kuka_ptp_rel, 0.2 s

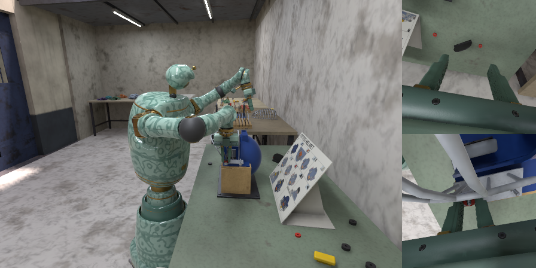R joints 109 30 -91 117 -119 109 -52, 423 -85 936, 0 0 -100, 97 26 0, 19. L joints 142 69 -97 111 149 -131 105, 460 360 1118, 25 6 -97, -26 97 0, 63. Torso joints 236. Base. Camera 689 -1061 1327, -36 90 -26, 93 37 -2

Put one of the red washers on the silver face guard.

R: PTP_REL {A1 0.87, A2 0.02, A3 0.50, A4 0.05, A5 0.67, A6 0.64, A7 -0.22}
R: GRIP(33.0)
L: PTP_REL {A1 0.12, A2 0.10, A3 -0.01, A4 0.14, A5 0.10, A6 -0.07, A7 0.10}
